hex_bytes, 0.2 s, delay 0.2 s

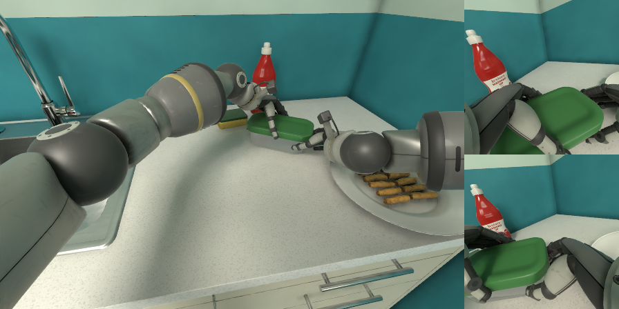R 183 312 465, -58 59 55, 69 0 73, 55, tips 12 8 105, 17 78 105, 3 72 105, -10 68 102, -23 69 92. L 128 287 509, 49 86 -13, -40 8 -91, 81, tips 20 19 99, 20 -90 104, 5 -87 105, -9 -87 102, -22 -95 80. Camera 1254, 0 61 80, 100 0 0

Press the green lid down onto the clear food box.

8008008008008008007E58037FE7FA8017EB7FA80080080080080080080080080084B7F678780080080002180D8047FA800800800800800800800800800800800800
